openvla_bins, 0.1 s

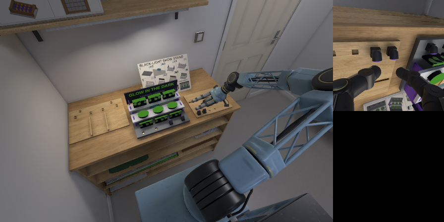R 289 -45 1104, -47 50 73, -82 7 -57, 28, tips 0 -27 175, 30 123 158, 0 25 178, -30 124 157. Base. Camera 1779, 0 -64 -77

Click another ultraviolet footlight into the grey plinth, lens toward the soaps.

130 129 130 128 128 128 49 128 128 128 128 128 128 128 128 128 128 128 128 128 128 128
